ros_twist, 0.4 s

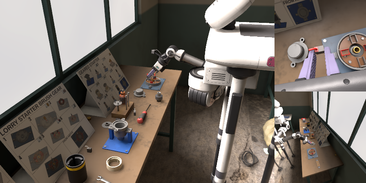R 602 -413 115, 63 -3 -77, -4 -100 1, 19. Base. Camera 200 1054 793, 28 -84 -47, -95 -31 -3

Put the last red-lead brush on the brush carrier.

twist: {linear: {x: -0.024, y: -0.127, z: -0.086}, angular: {x: 0.02, y: -0.02, z: 0.08}}
gripper: {position: 0.013}
cmd_vel: {linear: {x: 0.000, y: 0.000}, angular: {z: 0.000}}
